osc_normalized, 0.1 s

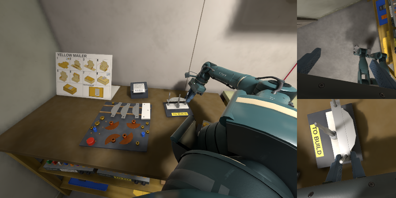R 295 -657 61, 26 27 -93, 72 -70 -1, 20. L 402 420 359, 0 0 -100, 0 -100 0, 110. Base. Head -48 37. Camera 87 -65 496, 53 -59 -60, -74 -67 0

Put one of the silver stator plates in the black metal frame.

[0.000, 0.000, -0.038, 0.000, 0.000, 0.000, 0.83, 0.000, 0.000, 0.000, 0.000, 0.000, 0.000, -1.00, 0.000, 0.000, 0.000, 0.000, 0.000]
